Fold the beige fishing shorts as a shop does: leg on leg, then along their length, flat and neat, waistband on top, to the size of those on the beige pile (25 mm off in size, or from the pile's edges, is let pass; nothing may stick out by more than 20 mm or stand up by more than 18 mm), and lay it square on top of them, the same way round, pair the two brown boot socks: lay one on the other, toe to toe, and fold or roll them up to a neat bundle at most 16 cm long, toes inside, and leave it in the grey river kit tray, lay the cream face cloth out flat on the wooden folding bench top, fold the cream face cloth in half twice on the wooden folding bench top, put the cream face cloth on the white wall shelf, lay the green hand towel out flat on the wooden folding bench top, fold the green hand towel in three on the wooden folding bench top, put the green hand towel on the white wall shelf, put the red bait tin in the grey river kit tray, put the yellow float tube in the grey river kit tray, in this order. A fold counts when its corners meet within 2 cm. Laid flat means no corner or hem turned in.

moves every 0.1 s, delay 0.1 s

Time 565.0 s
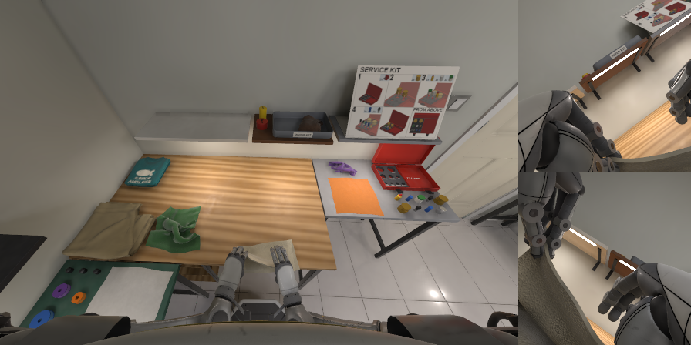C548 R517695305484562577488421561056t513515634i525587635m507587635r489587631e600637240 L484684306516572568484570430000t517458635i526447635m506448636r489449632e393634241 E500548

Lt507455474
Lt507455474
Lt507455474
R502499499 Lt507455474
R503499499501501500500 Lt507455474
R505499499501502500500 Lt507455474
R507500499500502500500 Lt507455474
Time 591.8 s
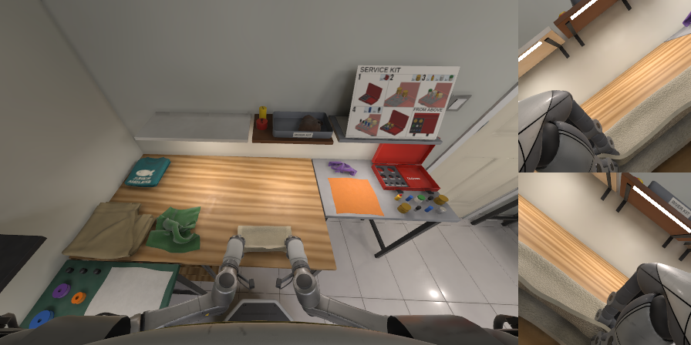C548 R533700320499590543498457590001t517542634i525559636m507561636r489561633e606634237 L480700320504591542492542410000t518456633i525440636m506441635r489438632e401638241 E500548

R499498498t497479500i499520499m500515499r500509499 L500499498t496522501i499481499m501484499
Rt499492500i499507499m500507500r500506499 L500499498t499509500i499492499m500492499r500494500
R500499497t499496500m500503500e503498503 L500499498i500499500m500496500r500496500
Rt500498501e503498503 L500499498
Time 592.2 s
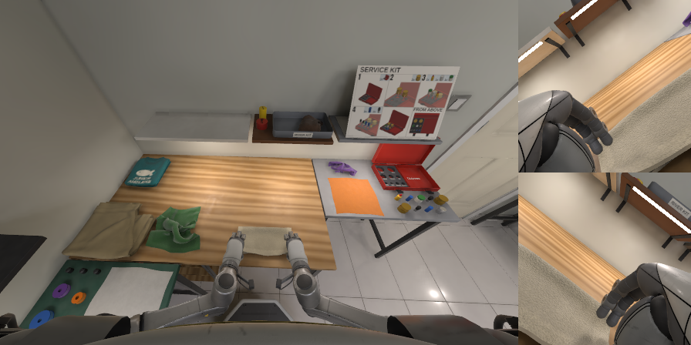C548 R533700319499590543498457590040t514523633i525580635m507579635r489577631e606634236 L479700320504591542492542410041t514477633i524420635m506421635r489422632e401638240 E500548

L500499498t500501501
R500500498 L500499498
L500499498
R500499497 L500499497
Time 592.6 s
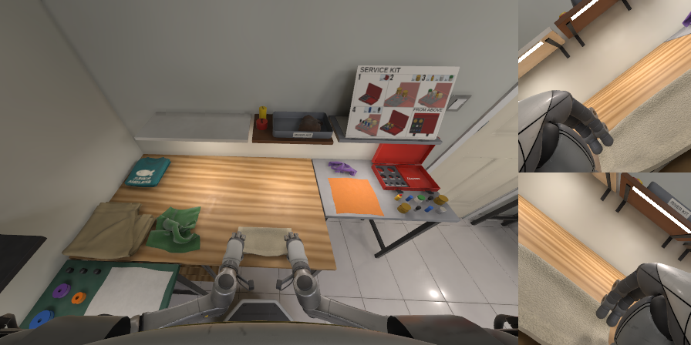C548 R533700319499590543498457590040t514523634i525579635m507579635r489579631e607634237 L479700319504591542492542410040t514477634i525421635m506421635r489421631e400638240 E500548

R500499496 L500499495
R500499494 L499499493
R499498492 L499499492
R499498491 L499499492
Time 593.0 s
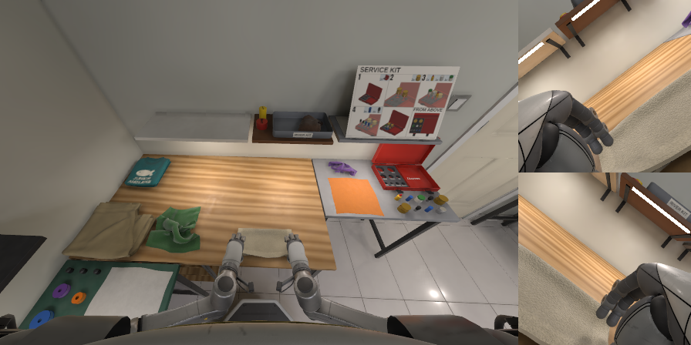C548 R533700317499590543498457590040t514523634i525579635m507579635r489579631e607634236 L479700317504591542492542410040t514478634i525421635m506421635r489421631e400638239 E500548

R499499492 L499499492t500499500
R499499493t500500501 L499498492e497499499
R499498493t500501500 L500498493
R500498492 L499498493
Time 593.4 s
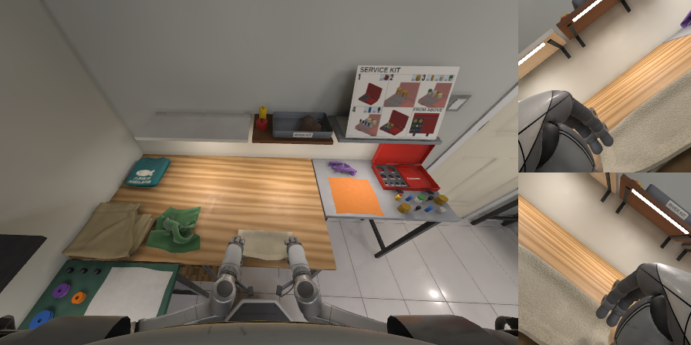C548 R533699314499590543498457590041t514522635i525579635m507579635r489579631e607634234 L479699314504591542492542410040t514477634i525421635m506421635r489421631e399637237 E500548

R500495491 L499495492
R499492490 L499492491
R499491490 L499492490
R499491491 L499491490
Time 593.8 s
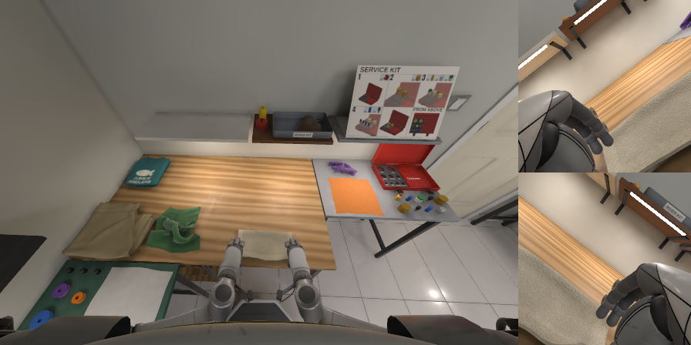C548 R533697310499590543498457590040t514523634i525579635m507579635r489579631e608633231 L479697311504591542492542410040t514477634i525421635m506421635r489421631e398637235 E500548

R499492491 L499491491
R499491491 L499491491
R500491490 L499492490
R499492491 L499492491
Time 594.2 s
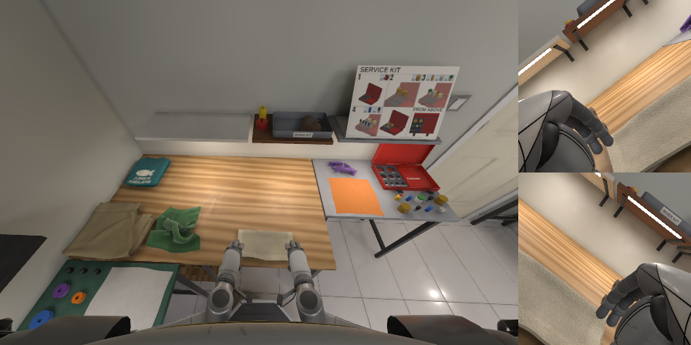C548 R532693307499590543498457590040t514523634i525579635m507579635r489579631e609632228 L478693307504591542492542410040t514477634i525421635m506421635r489421631e396636232 E500548

R499495494 L500495494
hold
hold
hold
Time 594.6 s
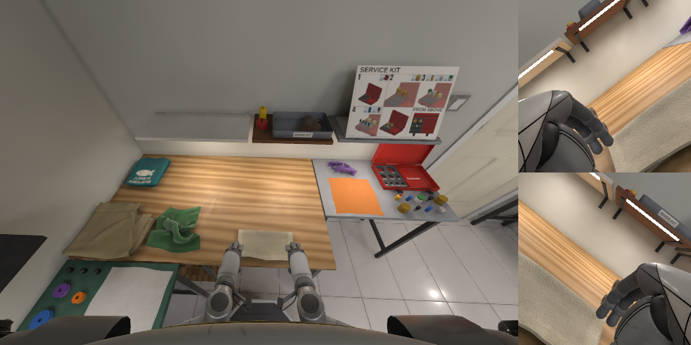C548 R532692305499590543498457590040t514523634i525579635m507579635r489579631e610632226 L478692306504591542492542410040t514477634i525421635m506421635r489421631e396636230 E500548

R498499503500499500500 L500499505t499504500i500497500m500497500r500497500
R496499506500497501500e502499510 L501499512499500500500t499507500i500493500m500493500r500493500e501501512
R495499510500496501500e503499514 L502499519498501500500t498509500i500491500m500491500r500491500
R494500513501495500500e502500515 L503499523498501500500m500493500
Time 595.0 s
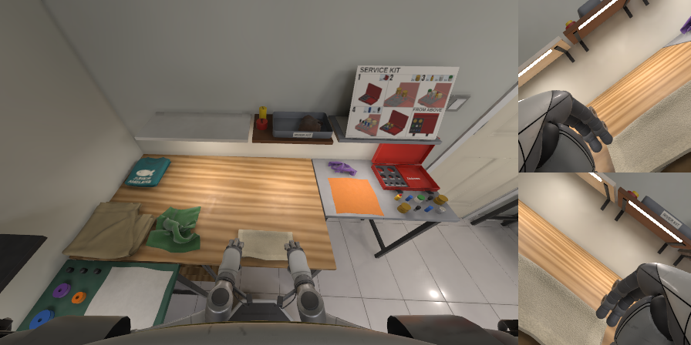C548 R531692307497590543495457590040t514523634i525579635m507579635r489579631e610632228 L479692309504591541492542409049t513482634i525416635m506416635r489416631e396636233 E500548

R494500513501495500500e501500515 L503499524498501500500
R494499513501495500500 L503499523498501500500
R495499511501495500500 L502499521498501500500
R495500510501494500500 L502499519497501500500
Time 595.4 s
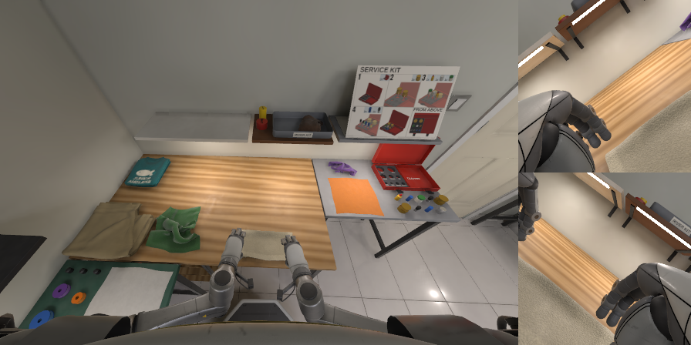C548 R528692313495590544489456589040t514523634i525579635m507579635r489579631e611632234 L480692319504592538491538408059t512486634i525412635m506411635r489411631e397636240 E500548

R495500509501494500500 L502499518
R495500509501494501500 L502499517498500501500
R496500508500495501500 L502500516498501501500
R497500507501495500500 L502500513498501500500e501498516
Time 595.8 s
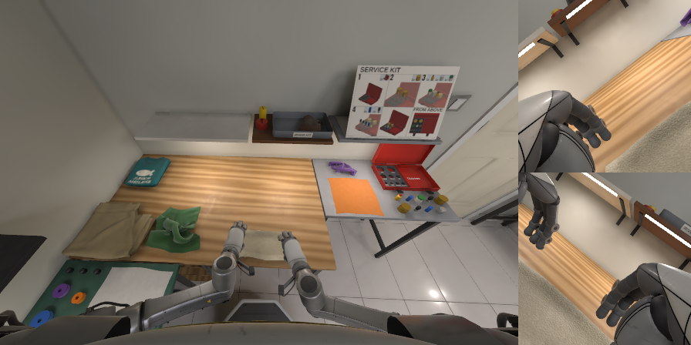C548 R526692317491589544482455587040t514523634i525579635m507579635r489579631e612631239 L481692327504594535490535407059t512486634i525412635m506411635r489411631e399637246 E500548

R497500506501494500500 L501500511498501500500
R497500505501494500500 L500500510497501500500
R497500504501495500500 L501500509
R498501503501495501500 L501501506498501500500
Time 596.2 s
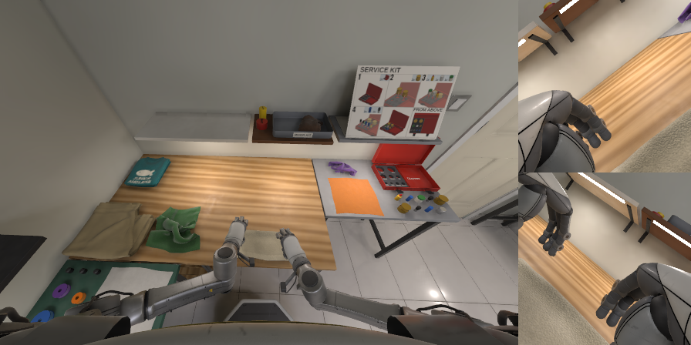C548 R525692320487589544474454585040t514523634i525579635m507579635r489579631e613630243 L481693332504595531488531406059t512486634i525412635m506411635r489411631e400636251 E500548

R499501502500495501500 L500501504498501501500
R500501501500495500500 L500502503498500501500
R500504500501496500500 L500505501498500500500
R500508500 L500508499
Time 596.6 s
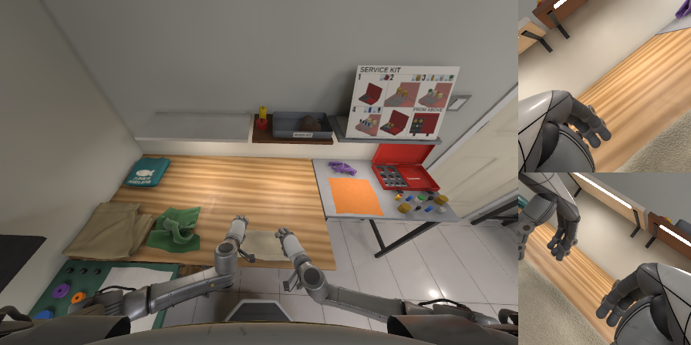C548 R524694321483588544468453582040t514523634i525579635m507579635r489579631e615628246 L482695334504596528487528405059t512486634i525412635m506411635r489411631e401636254 E500548

R500509499500499500500e498501505 L500509499
R499508499 L500508499
R500505499 L499505499
hold
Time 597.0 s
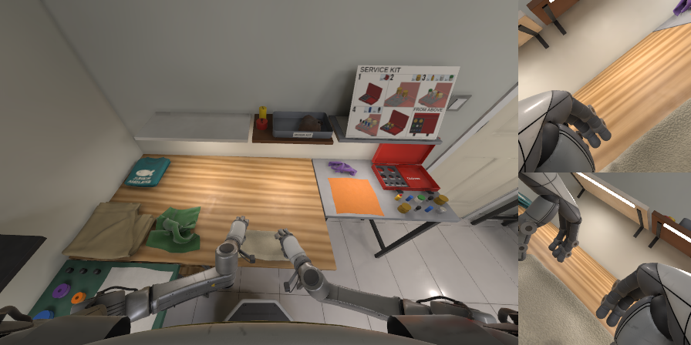C548 R524697321483588544468453582040t514523634i525579635m507579635r489579631e614628247 L482698334504596527487528405059t512486634i525412635m506411635r489411631e402637254 E500548

hold
hold
R499501499 L500501499
R499503499 L500503500
R500504499 L500504500
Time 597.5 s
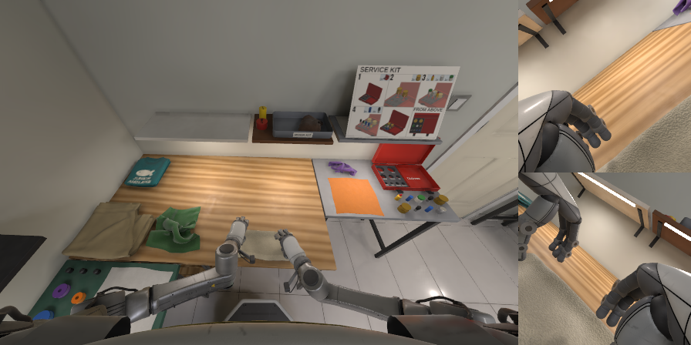C548 R524698321483588544468453582040t514523634i525579635m507579635r489579631e614629247 L482699334504596527487528405059t512486634i525412635m506411635r489411631e402637254 E500548

R500504499 L500504499
hold
R500501500t500499500
Lt500501499
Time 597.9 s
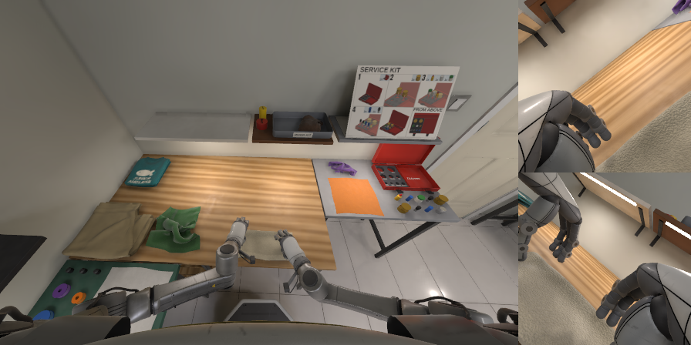C548 R524699321483588544468453582039t514524634i525579635m507579635r489579631e613629247 L482700334504596527487528405058t513486634i525412635m506411635r489411631e402637254 E500548

Lt500502499
R500500499t500498500
R500500498 L500500501500501500500
R500500497 L501500503t500502501
R499500496501501501500t499497501 L502500505500501500500
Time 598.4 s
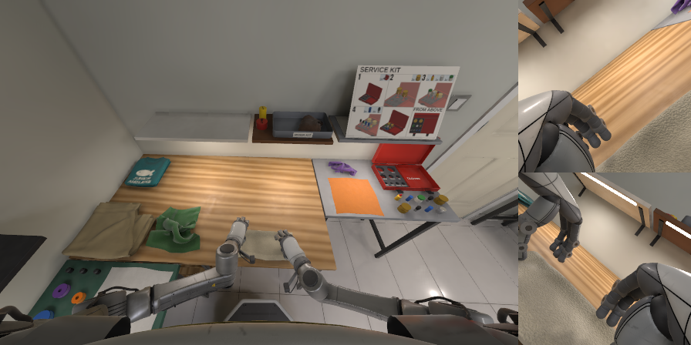C548 R524699321483588544468453582038t514525634i525579635m507579635r489579631e613629247 L482700334504596527486527405060t512487633i525412635m506411635r489411631e402637254 E500548

R499500494t499496501 L503500506500502500500
R499500494501501500500 L503500506500503500500
R499500494t499495500 L503501506t500498500
R499500494501501500500 L503501507501502500500e501498510
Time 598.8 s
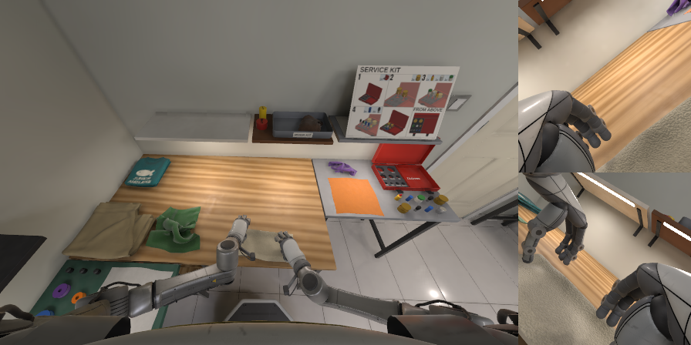C548 R524699319483588545469452582038t514525634i525579635m507579635r489579631e613630245 L483700337504596526483526405061t512489634i525412635m506411635r489411631e403636257 E500548

R499500494t499494501 L504500507501503500500t500497500
R499500494501501501500 L504501507500503500500
R498500494 L504501506500502499500
R498500494 L504500506500502499500t500498500
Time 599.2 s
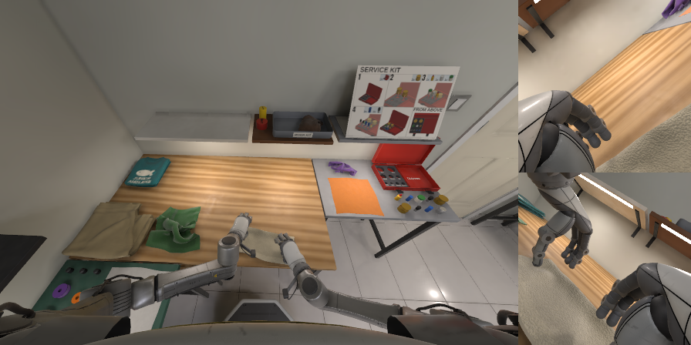C548 R524699317483587546470451582039t514524634i525579635m507579635r489579631e613630244 L485700340505597526480526406060t512488634i525412635m506411635r489411631e403636261 E500548

R498500494501501500500t499494500 L504500506500502500500
R498500495 L505500506500502500500t500498500
R497500495 L505500506501502500500
R497500495501501500500t499494501 L505500506501503500500
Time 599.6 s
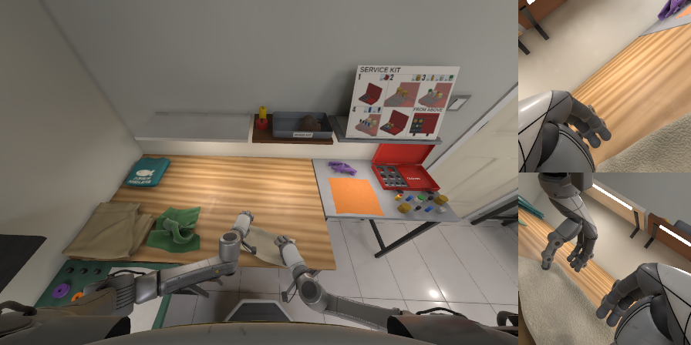C548 R523699315484587547471450582040t514523634i525579635m507579635r489579631e612631242 L487700343506597525477526406059t512487634i525412635m506411635r489411631e404635264 E500548

R497500494 L505500506
R497501494 L505500506500502499500
R497501495501501501500 L505500505500502499500
R497501495 L505500505500503500500
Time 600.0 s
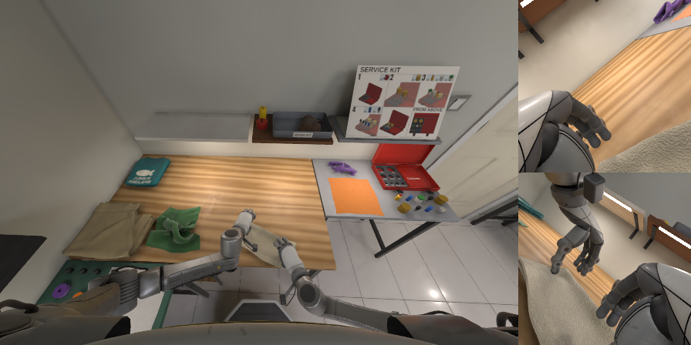C548 R522699313484586548472450582040t514523634i525579635m507579635r489579631e611631240 L489700345507597524474525407059t512487634i525412635m506411635r489411631e405635266 E500548

R497501495 L506500505
R496501495 L506500505500502500500
R496500495501501500500 L506500505500502500500
R496500495 L505500505500503500500
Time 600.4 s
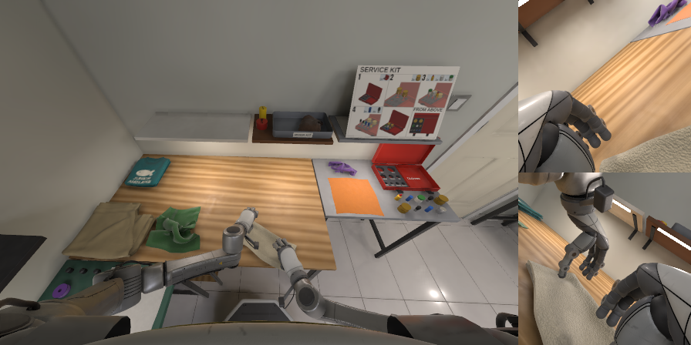C548 R521699312484586549473449582040t514523634i525579635m507579635r489579631e610632239 L491700347507597524471525408059t512487634i525412635m506411635r489411631e407634269 E500548

R496501496501501501500 L506500504
R496501496 L506500504501502500500
R496501495 L506500504501502500500
R496501495501501500500e496502501 L506500505500502499500e503497509
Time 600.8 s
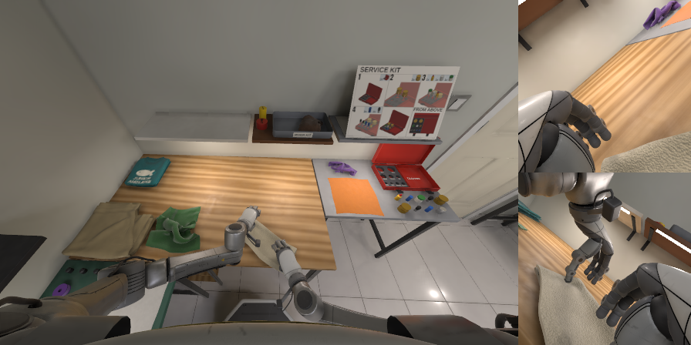C548 R520699310484585550474448581040t514523634i525579635m507579635r489579631e609633238 L494700349508597523468525409059t512487634i525412635m506411635r489411631e408634272 E500548

R496501496t499495500 L506500504500502499500
R496501497 L505500503500502500500
R497501498 L504500502
hold
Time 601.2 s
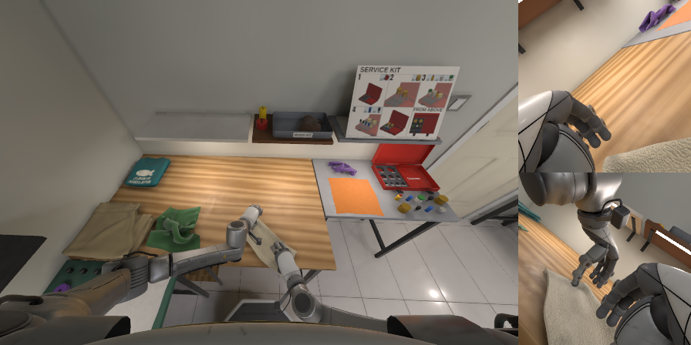C548 R518699309485585550475447581040t514523634i525579635m507579635r489579631e608633238 L496700351508597522465524409059t512487634i525412635m506411635r489411631e410633275 E500548

Lt500500501
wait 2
R498500498501501500500 L501500500500501500500t500500499
R497500497 L503501501t500500499
R496501497 L504501502501502499500
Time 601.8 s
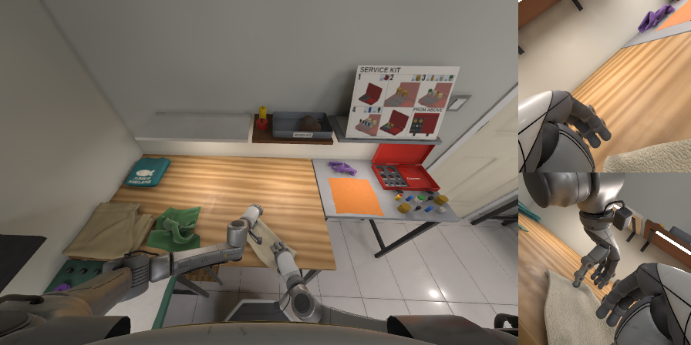C548 R518699309485585551475447581040t514523634i525579635m507579635r489579631e607634237 L497700351508597522464524410059t512487635i525412635m506411635r489411631e410633276 E500548

R496501497501501501500 L506500503501502499500
R496501497 L507500504500502500500
R495501497 L508500504500502500500
R495501498 L507500503500502500500
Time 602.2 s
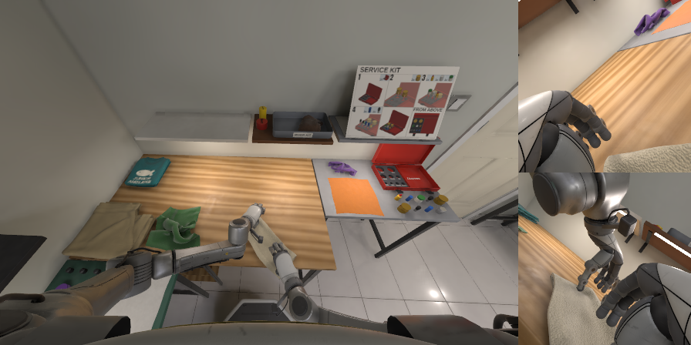C548 R517699308485584552476446581040t514522634i525579635m507579635r489579631e606635237 L499700353509597522462523411060t512488634i525412635m506411635r489411631e412632278 E500548

R495500498501501500500 L507500503500502500500
R495500498 L507500503500502500500
R495501499501501501500 L507500503500502499500t500498500
R495501499501501501500 L507500503501502499500
